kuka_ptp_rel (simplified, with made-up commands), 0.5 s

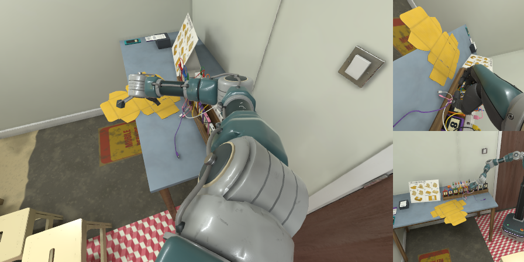R joints 31 65 -40 85 24 -76 50, 512 -554 1018, -25 -34 -91, 78 -62 2, 7, tips 17 31 106, 18 64 107, 6 43 74, -10 40 66, -21 39 60. Torso joints 876. Base. Head -65 52. Camera 85 -74 1589, 26 -55 -79, -90 -43 0

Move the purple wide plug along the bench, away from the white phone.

PTP_REL {A1 -2.76, A2 -1.82, A3 -2.86, A4 -3.29, A5 -4.74, A6 2.06, A7 -0.48}
GRIP(7.6)
